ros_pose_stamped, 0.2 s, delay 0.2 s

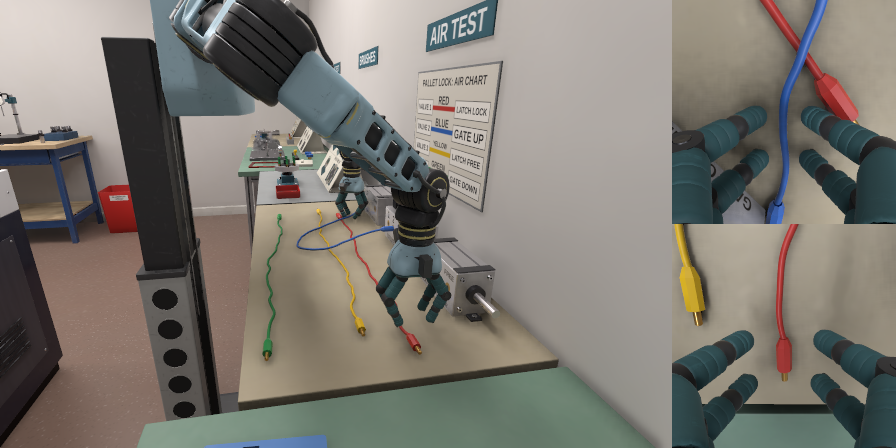R 380 -405 58, 0 0 -100, 100 1 0, 41, tips 19 -29 131, 19 28 131, -19 28 131, -19 -28 131. L 427 290 15, 0 0 -100, -83 56 0, 23, tips 19 19 131, 19 -20 131, -19 -19 131, -19 20 131. Base. Camera 155 -936 418, 16 93 -33, 98 -17 0
right_pose: {position: {x: 0.3803, y: -0.4048, z: 0.0576}, orientation: {x: -0.704, y: -0.710, z: -0.001, w: 0.000}}
right_gripper: {position: 0.0407}
right_thumb: {thumb_x: 0.0185, thumb_y: -0.0285, thumb_z: 0.1308}
right_index: {index_x: 0.0186, index_y: 0.0284, index_z: 0.1306}
right_middle: {middle_x: -0.0186, middle_y: 0.0285, middle_z: 0.1306}
right_ring: {ring_x: -0.0186, ring_y: -0.0285, ring_z: 0.1306}
left_pose: {position: {x: 0.4268, y: 0.2903, z: 0.0149}, orientation: {x: -0.467, y: 0.884, z: 0.000, w: 0.001}}
left_gripper: {position: 0.0230}
left_thumb: {thumb_x: 0.0186, thumb_y: 0.0194, thumb_z: 0.1311}
left_index: {index_x: 0.0186, index_y: -0.0198, index_z: 0.1309}
left_middle: {middle_x: -0.0186, middle_y: -0.0194, middle_z: 0.1311}
left_ring: {ring_x: -0.0186, ring_y: 0.0198, ring_z: 0.1312}
base: {forward: 0.0000, left: 0.0000, turn_left: 0.000}

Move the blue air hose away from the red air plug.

right_pose: {position: {x: 0.3806, y: -0.4047, z: 0.0575}, orientation: {x: -0.704, y: -0.710, z: -0.001, w: 0.000}}
right_gripper: {position: 0.0410}
right_thumb: {thumb_x: 0.0185, thumb_y: -0.0287, thumb_z: 0.1309}
right_index: {index_x: 0.0186, index_y: 0.0285, index_z: 0.1306}
right_middle: {middle_x: -0.0186, middle_y: 0.0284, middle_z: 0.1306}
right_ring: {ring_x: -0.0186, ring_y: -0.0290, ring_z: 0.1305}
left_pose: {position: {x: 0.4270, y: 0.2900, z: 0.0143}, orientation: {x: -0.466, y: 0.885, z: 0.000, w: 0.001}}
left_gripper: {position: 0.0096}
left_thumb: {thumb_x: 0.0186, thumb_y: 0.0114, thumb_z: 0.1310}
left_index: {index_x: 0.0186, index_y: -0.0134, index_z: 0.1308}
left_middle: {middle_x: -0.0186, middle_y: -0.0115, middle_z: 0.1311}
left_ring: {ring_x: -0.0186, ring_y: 0.0119, ring_z: 0.1311}
base: {forward: 0.0002, left: 0.0001, turn_left: 0.000}
